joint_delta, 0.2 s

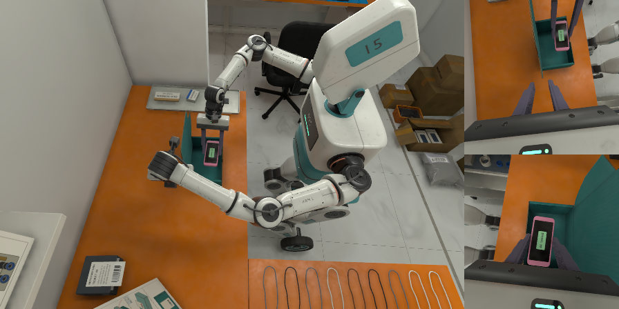R joints 99 27 -101 89 -70 62 -29, 503 -9 862, 3 41 -91, 100 -6 0, 59. L joints 94 25 -67 47 -86 103 -64, 609 191 978, 0 -33 -94, -100 0 0, 36. Torso joints 267. Base. Camera 461 603 1793, -4 -54 -84, -100 -1 5

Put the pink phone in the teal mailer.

R471479503453503503443496 L500499500498500500498500 B500500500
